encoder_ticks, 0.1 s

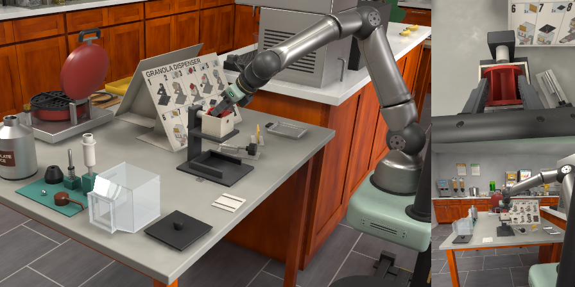R joints 14 27 69 103 -71 56 -96, 546 294 209, 65 1 -76, 1 -100 0, 44. Torso joints 375. Base. Camera -173 1479 709, 48 -78 -41, -84 -54 4
2205,2354,2830,3224,1237,2686,956,44,375,0,0,2048

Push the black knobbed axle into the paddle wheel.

2254,2310,2872,3234,1288,2682,920,44,375,0,0,2048
